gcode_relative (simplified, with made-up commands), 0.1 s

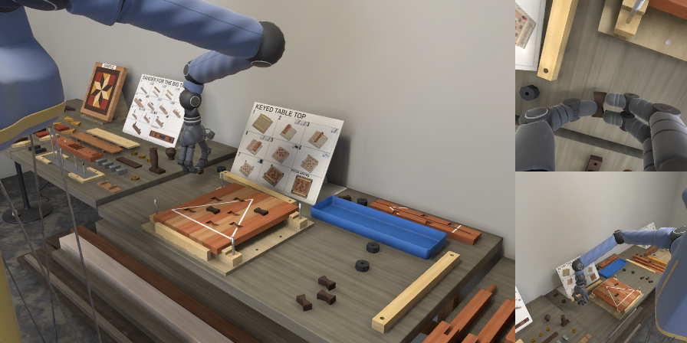R 719 -232 69, 2 -1 -100, -98 20 -2, 10, tips 0 -18 159, 15 15 160, -15 14 161. Base. Camera -776 -992 724, 88 31 -37, 32 -95 -2

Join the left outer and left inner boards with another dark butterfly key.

G91 G1 X-22.9 Y-8.8 Z5.4 A0.2 B0.0 C-1.2 S0.0
